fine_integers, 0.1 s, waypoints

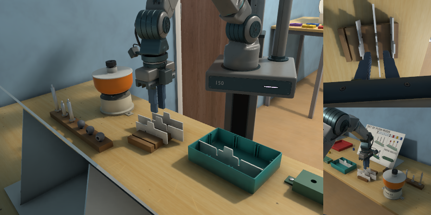R 602 -163 93, 0 0 -100, -95 32 0, 21. Camera 1223 116 410, -83 -36 -43, -37 93 -5
60162,-16255,9318,18354,-25497,-9,2127

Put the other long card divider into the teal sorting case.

60197,-16138,6571,18246,-25658,36,2127
